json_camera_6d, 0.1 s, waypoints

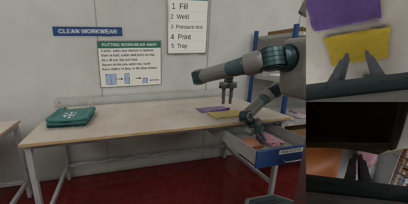R 802 274 1354, 65 69 31, 73 -69 -1, 6. L 589 4 1493, 2 97 24, 98 -6 19, 49. Base. Camera 1285, -2 -97 -24
{"right": {"position": [0.802, 0.274, 1.354], "rotation": [-0.210, -0.234, 0.949, 0.727, -0.687, -0.009], "gripper": 0.006}, "left": {"position": [0.589, 0.004, 1.493], "rotation": [-0.203, -0.229, 0.952, 0.979, -0.063, 0.194], "gripper": 0.049}, "base": [0.000, 0.000, 0.000]}

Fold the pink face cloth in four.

{"right": {"position": [0.811, 0.260, 1.352], "rotation": [-0.210, -0.233, 0.949, 0.767, -0.642, 0.012], "gripper": 0.006}, "left": {"position": [0.590, 0.004, 1.494], "rotation": [-0.201, -0.231, 0.952, 0.979, -0.065, 0.191], "gripper": 0.049}, "base": [0.000, 0.000, 0.000]}
